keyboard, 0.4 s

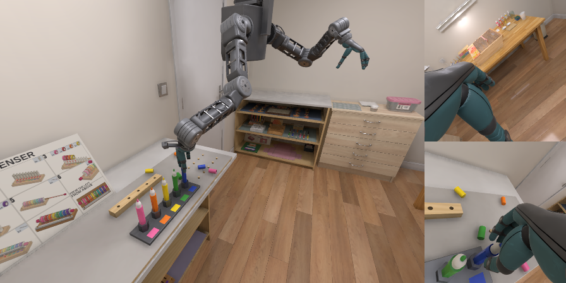R -129 443 682, 1 100 -1, -31 1 95, 31, tips 15 24 125, 24 69 125, 6 70 125, -10 41 60. L 755 93 1118, 0 100 0, -81 0 59, 96, tips 15 12 123, 21 -106 124, 4 -106 125, -13 -107 122. Base. Camera 570, -1 43 90, 100 1 0

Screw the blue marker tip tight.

R> a1 r1 s2 q46 ring 0 0 3
